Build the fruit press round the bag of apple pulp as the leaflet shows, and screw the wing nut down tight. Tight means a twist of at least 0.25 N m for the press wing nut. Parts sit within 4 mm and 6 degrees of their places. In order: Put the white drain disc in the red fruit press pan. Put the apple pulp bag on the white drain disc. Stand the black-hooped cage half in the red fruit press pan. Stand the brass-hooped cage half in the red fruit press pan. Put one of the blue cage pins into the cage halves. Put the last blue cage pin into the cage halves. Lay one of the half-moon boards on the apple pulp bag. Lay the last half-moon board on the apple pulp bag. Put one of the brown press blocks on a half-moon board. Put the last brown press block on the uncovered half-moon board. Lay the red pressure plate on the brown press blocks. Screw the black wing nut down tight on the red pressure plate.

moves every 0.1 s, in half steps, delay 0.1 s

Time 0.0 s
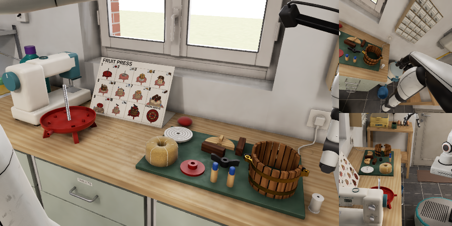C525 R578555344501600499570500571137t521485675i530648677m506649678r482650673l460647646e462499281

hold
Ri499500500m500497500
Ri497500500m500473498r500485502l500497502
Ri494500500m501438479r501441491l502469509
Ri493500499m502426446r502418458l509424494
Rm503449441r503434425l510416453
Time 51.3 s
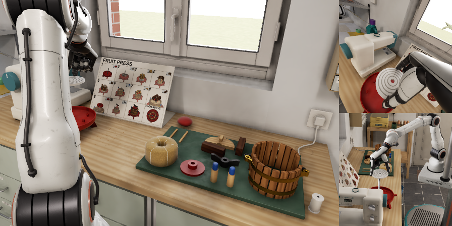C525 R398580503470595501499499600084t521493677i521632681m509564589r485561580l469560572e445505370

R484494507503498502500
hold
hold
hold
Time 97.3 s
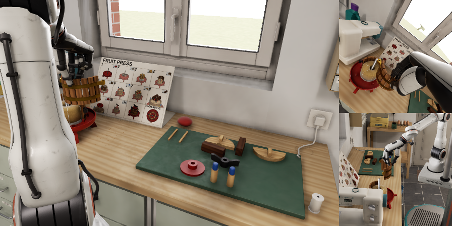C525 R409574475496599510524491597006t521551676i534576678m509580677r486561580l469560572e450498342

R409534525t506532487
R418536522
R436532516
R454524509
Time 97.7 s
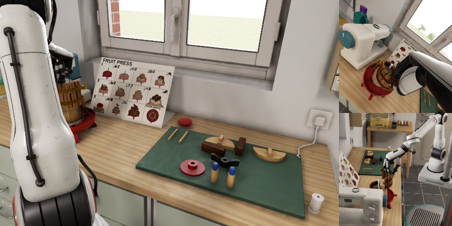C525 R390582480496599510524491597006t522551676i534576678m509579677r486561580l469560572e442500353

R479510503
R497502501
hold
hold
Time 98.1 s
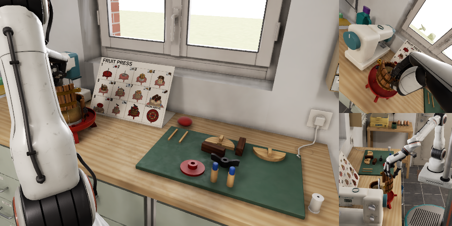C525 R387584481495599511523491597006t522551676i534576678m509579677r486561580l469560572e441501355

hold
hold
R504496498
R507496497
hold
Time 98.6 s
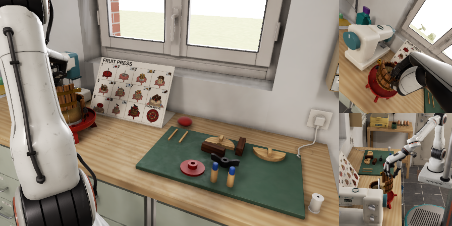C525 R387584481495599511523491597006t522551676i534576678m509579677r486561580l469560572e441500355

hold
R501498498
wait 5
R504518505502502501500
R507538511503504502500
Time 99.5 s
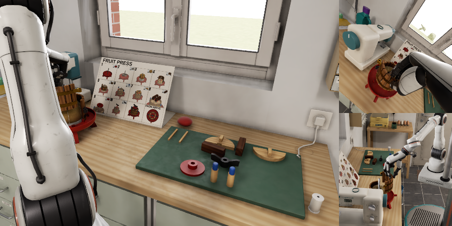C525 R387584481495599511523490597006t522551676i534576678m509579677r486561580l469560572e441501355

R508550514505504503500
R507546516505504503500
R507540511505502503500
R505530508503502502500
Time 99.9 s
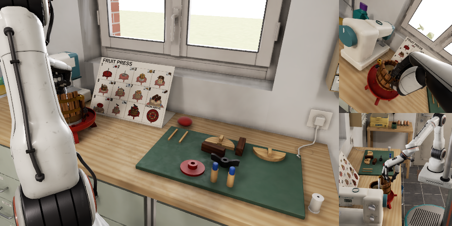C525 R389595485493599514526489596006t522551676i534576678m509579677r486561580l469560572e439502359

R504522505
R504520505
R502520504
R502518501
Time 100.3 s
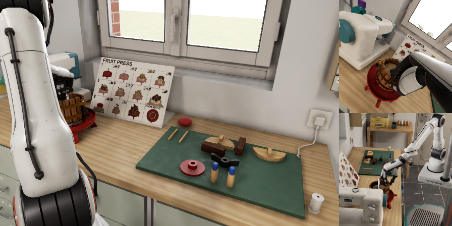C525 R389601487492599514527488596006t522551676i534576678m509579677r486561580l469560572e438503362

R503514499
R503514499
hold
hold
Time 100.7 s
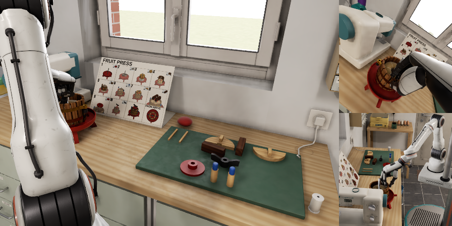C525 R389605487492599514527488596006t522551676i534576678m509579677r486561580l469560572e437504363

hold
R502498497
hold
hold
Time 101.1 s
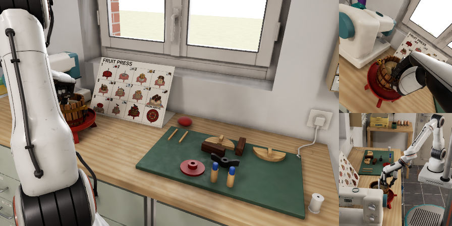C525 R389605487492599515527488595006t522551676i534576678m509579677r486561580l469560572e437503363

hold
hold
Rt507532487m498486493
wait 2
Rt503517495i498491497m500493497
R501496498t500501500i501500500m501500500
R501494498t500499500i500501500m500501500
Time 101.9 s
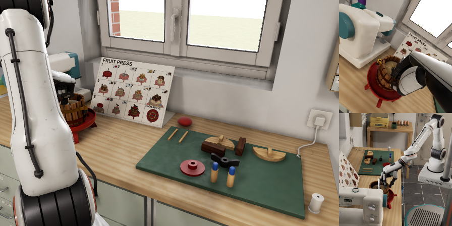C525 R389605487492599515527488596007t522551676i534577679m509580678r486561580l469560572e437503363

R501494498t500499500i500502500m500502500
R501492498t500499499i499502499m500502499
R501486498t500498499i500502499m500502499
R501464498t500492500i500511500m500508500r500500504l501497503
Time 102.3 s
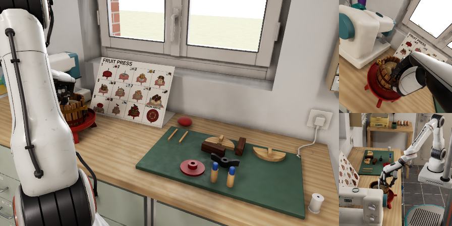C525 R389604487492599515527488595012t521548676i534579678m509582677r486561580l469560572e437503362

R508444495i500511500r500499506l500498504
R541452481t500496501r501495507l501497508
R577476468499500497500m500503500r500498507l500499505
R597494459498500496500t500501500r500501505
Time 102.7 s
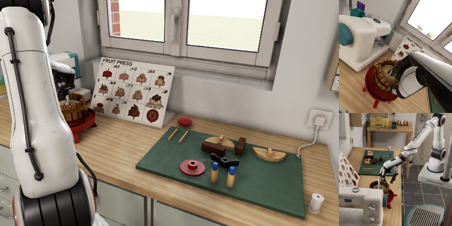C525 R395595484493599515527487595028t521541677i534590678m509590677r486557587l469556579e443500355

R600504457i500501500r500501505l501500502
R600510457498500496500r500500503l501500502
R601510455496500495500l501500502
R599508456r500499501l500500502
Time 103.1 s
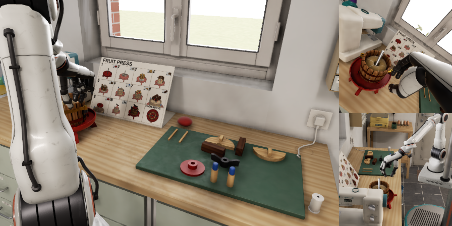C525 R417596475495599514526488596029t521542677i534591678m509592677r486558593l470556582e451498342

R600508457496502495500t500499500i500501500l500500502
R601510455l500499502
R598508457498500496500
R600508457496500495500m500501501
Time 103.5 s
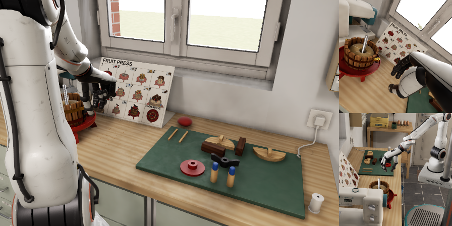C525 R439598465497599512526489596030t521541677i534592678m509592677r486557594l469555584e454497330

R602508458497500493500t500499500
R601510455m500501500
R601508455496502495500
R600508457496502495500
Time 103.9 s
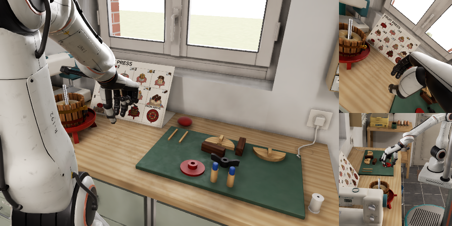C525 R461601456499599511526490596031t521540677i534592678m509593678r486557594l469555585e452498321

R602508458497500493500i500501500m500501500
R601510455
R603508456496500495500
R603510456496500495500t500499500
